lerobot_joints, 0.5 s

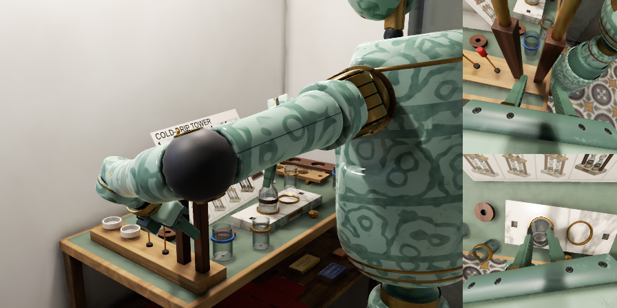R joints 72 36 -78 118 96 -112 100, 433 -114 120, 17 4 -98, 25 -97 0, 27. L joints 70 81 -82 106 148 -74 -69, 387 306 146, -6 -70 -71, -99 10 -1, 46. Torso joints 304. Base. Camera -215 984 564, 55 -79 -27, -82 -57 -2
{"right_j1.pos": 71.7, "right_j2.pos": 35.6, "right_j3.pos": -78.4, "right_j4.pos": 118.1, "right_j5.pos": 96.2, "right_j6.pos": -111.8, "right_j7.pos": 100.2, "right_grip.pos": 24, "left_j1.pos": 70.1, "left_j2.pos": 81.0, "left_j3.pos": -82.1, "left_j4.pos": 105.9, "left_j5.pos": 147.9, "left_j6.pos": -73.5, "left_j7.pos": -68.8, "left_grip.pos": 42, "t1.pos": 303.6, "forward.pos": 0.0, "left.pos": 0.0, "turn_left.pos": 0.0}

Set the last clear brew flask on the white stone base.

{"right_j1.pos": 72.0, "right_j2.pos": 35.5, "right_j3.pos": -78.4, "right_j4.pos": 118.0, "right_j5.pos": 96.6, "right_j6.pos": -112.0, "right_j7.pos": 100.3, "right_grip.pos": 45, "left_j1.pos": 70.0, "left_j2.pos": 80.9, "left_j3.pos": -82.1, "left_j4.pos": 106.3, "left_j5.pos": 147.5, "left_j6.pos": -73.0, "left_j7.pos": -68.5, "left_grip.pos": 42, "t1.pos": 303.5, "forward.pos": -0.1, "left.pos": -0.2, "turn_left.pos": 0.0}
